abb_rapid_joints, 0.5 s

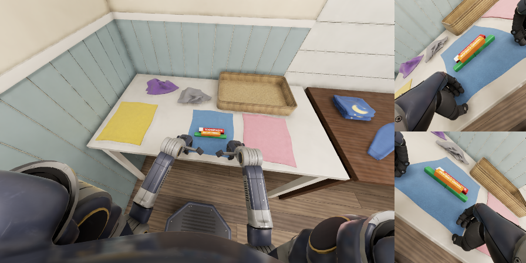R joints 44 -7 -54 107 -6 -68 4, 427 -118 15, -3 3 -100, 100 8 -2, 24, tips 16 27 124, 21 66 125, 4 66 124, -12 68 122, -28 70 109. L joints -11 -3 -6 107 -6 -68 13, 428 104 15, -2 -3 -100, -100 9 2, 25, tips 14 -26 125, 21 -66 125, 4 -66 125, -13 -68 122, -27 -70 110. Torso joints 612. Base. Head 8 55. Camera 102 10 662, 57 8 -82, 14 -99 0
T_ROB_R: MoveAbsJ [44.2,-6.8,-53.9,107.3,-6.0,-67.5,4.2], vmax, fine, tool0;
T_ROB_R: g_MoveTo 24.1;
T_ROB_R: Set_thumb [16.3,27.2,124.4];
T_ROB_R: Set_index [20.9,66.1,125.1];
T_ROB_R: Set_middle [4.1,66.5,124.3];
T_ROB_R: Set_ring [-12.4,67.9,121.7];
T_ROB_R: Set_little [-27.6,69.8,109.4];
T_ROB_L: MoveAbsJ [-11.1,-3.0,-5.7,106.6,-5.8,-68.1,12.7], vmax, fine, tool0;
T_ROB_L: g_MoveTo 25.2;
T_ROB_L: Set_thumb [14.2,-25.8,124.5];
T_ROB_L: Set_index [20.7,-65.9,125.0];
T_ROB_L: Set_middle [3.7,-66.0,124.5];
T_ROB_L: Set_ring [-12.6,-68.0,122.0];
T_ROB_L: Set_little [-27.4,-70.5,109.5];
Set_torso [611.7];
Set_base [0.0,0.0,0.0];
Set_head [7.9,54.9];

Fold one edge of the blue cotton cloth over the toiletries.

T_ROB_R: MoveAbsJ [44.2,-6.3,-54.1,106.6,-5.9,-68.0,4.8], vmax, fine, tool0;
T_ROB_R: g_MoveTo 26.9;
T_ROB_R: Set_thumb [15.3,26.2,124.4];
T_ROB_R: Set_index [20.9,68.3,126.1];
T_ROB_R: Set_middle [4.1,68.7,126.5];
T_ROB_R: Set_ring [-12.5,67.4,121.8];
T_ROB_R: Set_little [-27.5,70.3,109.2];
T_ROB_L: MoveAbsJ [-11.0,-2.9,-5.7,106.0,-5.8,-68.6,12.6], vmax, fine, tool0;
T_ROB_L: g_MoveTo 27.2;
T_ROB_L: Set_thumb [15.2,-25.8,124.5];
T_ROB_L: Set_index [21.2,-68.1,125.5];
T_ROB_L: Set_middle [4.4,-68.5,126.5];
T_ROB_L: Set_ring [-12.6,-67.9,122.0];
T_ROB_L: Set_little [-27.4,-70.3,109.5];
Set_head [8.0,54.8];
